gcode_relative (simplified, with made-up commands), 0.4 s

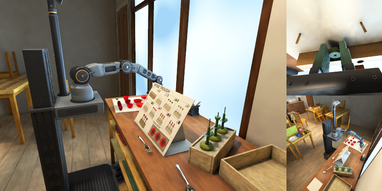R 719 99 41, 23 -3 -97, 15 99 1, 24. Base. Camera 17 -1142 500, 38 88 -28, 92 -39 0

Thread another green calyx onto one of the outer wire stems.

G91 G1 X-17.6 Y-39.7 Z62.5 A-0.1 B0.4 C-2.3 S0.3
